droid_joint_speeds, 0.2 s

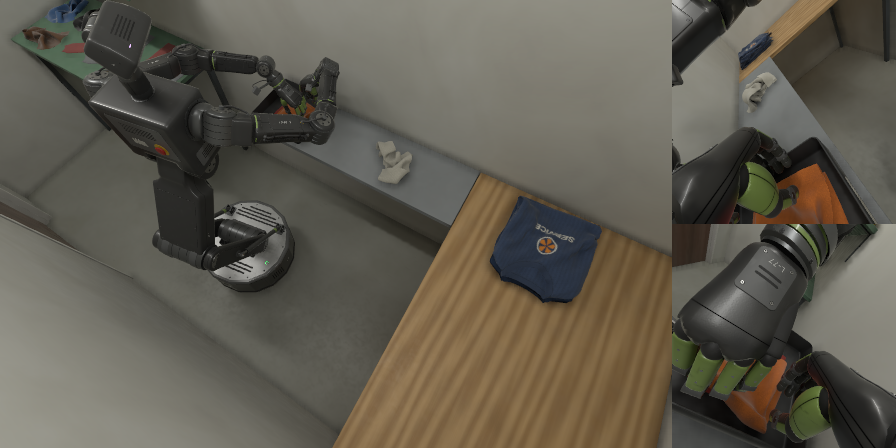R joints 56 47 -56 75 98 -70 -60, 529 -252 100, 0 0 -100, 25 97 0, 24, tips 15 27 124, 21 67 125, 4 66 125, -13 67 122, -28 69 110. L joints 74 -9 -91 62 94 -51 -33, 421 -224 98, 1 1 -100, 14 99 2, 25, tips 15 -27 124, 21 -67 126, 4 -67 126, -13 -67 122, -28 -69 109. Torso joints 445. Base. Camera -444 -830 1170, 38 20 -90, 38 -92 -4

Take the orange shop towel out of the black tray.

[0.05, 0.16, 0.06, 0.25, -0.04, 0.00, 0.29, 0.75, 0.000, 0.000, 0.000, 0.000, 0.000, 0.000, 0.000, 0.000, 0.000, 0.000, 0.000, 0.000, 0.000, 0.000, 0.000, 0.15, 0.22, 0.04, 0.40, -0.09, 0.01, 0.42, 0.74, 0.000, 0.000, 0.000, 0.000, 0.000, 0.000, 0.000, 0.000, 0.000, 0.000, 0.000, 0.000, 0.000, 0.000, 0.000, 0.000, 0.000, 0.000, 0.00]
